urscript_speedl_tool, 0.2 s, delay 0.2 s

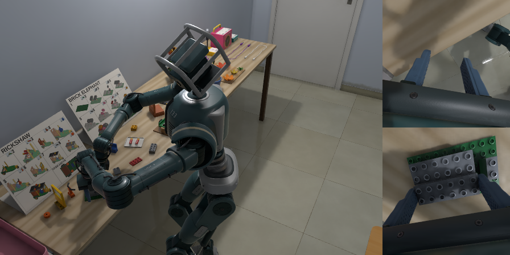R -461 1140 1164, -27 96 -7, -26 0 96, 95. L -409 1064 992, 1 100 -2, 96 0 26, 50. Base. Camera 1194, -1 59 81, 100 2 0

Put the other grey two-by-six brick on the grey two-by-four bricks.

speedl(in_tool([-0.005, 0.002, 0.006, 0.00, 0.00, 0.00]), a=5) # right
rq_move(58) # right
speedl(in_tool([0.000, 0.000, 0.000, 0.00, 0.00, 0.00]), a=5) # left
rq_move(140) # left
set_base([0.000, 0.000, 0.00])
